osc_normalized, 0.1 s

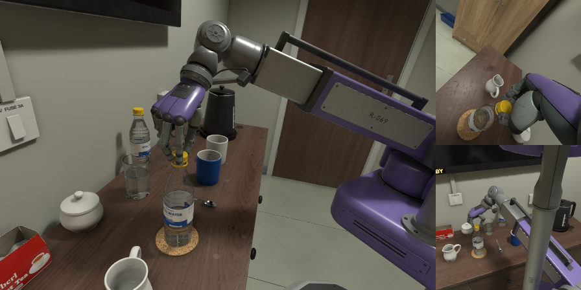R 259 577 1029, 2 6 -100, -55 83 4, 23, tips 15 26 122, 25 63 123, 5 64 123, -8 28 65, -17 31 57. Camera -120 741 1240, 76 -50 -42, -52 -85 8

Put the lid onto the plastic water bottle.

[0.002, 0.001, -0.018, 0.000, 0.000, 0.000, 0.83, 0.000, 0.000, 0.000, 0.000, 0.000, 0.000, 0.000, 0.000, 0.000, 0.000, 0.000, 0.000, 0.000, 0.000, 0.000]
